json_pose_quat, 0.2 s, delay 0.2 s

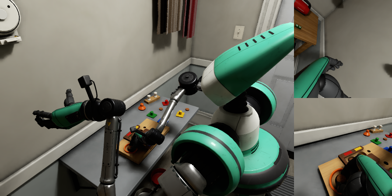R 481 89 44, 38 38 -84, 71 -70 1, 12, tips 16 29 124, 15 67 125, 7 45 63, -10 43 56, -22 42 51. L 493 396 456, 99 -14 -4, -12 -93 35, 96, tips 15 12 123, 21 -106 124, 4 -106 125, -13 -107 122, -28 -104 102. Base. Camera -78 595 771, 57 -65 -50, -76 -65 -1
{"right": {"position": [0.481, 0.089, 0.044], "rotation": [0.103, -0.885, -0.372, -0.259], "gripper": 0.012, "thumb": [0.016, 0.029, 0.124], "index": [0.015, 0.067, 0.125], "middle": [0.007, 0.045, 0.063], "ring": [-0.010, 0.043, 0.056], "little": [-0.022, 0.042, 0.051]}, "left": {"position": [0.493, 0.396, 0.456], "rotation": [0.171, 0.716, 0.076, 0.672], "gripper": 0.096, "thumb": [0.015, 0.012, 0.123], "index": [0.021, -0.106, 0.124], "middle": [0.004, -0.106, 0.125], "ring": [-0.013, -0.107, 0.122], "little": [-0.028, -0.104, 0.102]}, "base": [0.000, 0.000, 0.000]}

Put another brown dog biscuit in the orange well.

{"right": {"gripper": 0.010, "little": [-0.021, 0.042, 0.051]}}
